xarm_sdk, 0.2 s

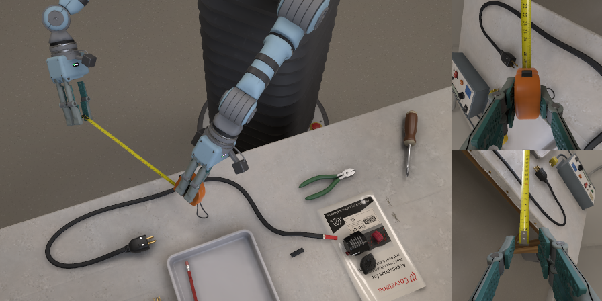R 523 -279 117, 59 47 -66, 79 -14 60, 34. L 579 58 124, 56 -23 -80, -79 16 -59, 29. Camera 976 365 1196, -42 -23 -88, -44 90 -2
right.set_servo_cartesian([522.9, -278.5, 117.4, 137.7, -26.6, 102.2])
right.set_gripper_position(238)
left.set_servo_cartesian([579.4, 58.0, 124.1, -143.3, -5.3, -105.5])
left.set_gripper_position(205)

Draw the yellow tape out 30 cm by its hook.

right.set_servo_cartesian([523.1, -278.4, 117.3, 137.8, -26.4, 102.2])
left.set_servo_cartesian([578.8, 58.0, 124.2, -143.3, -5.3, -105.4])
left.set_gripper_position(128)
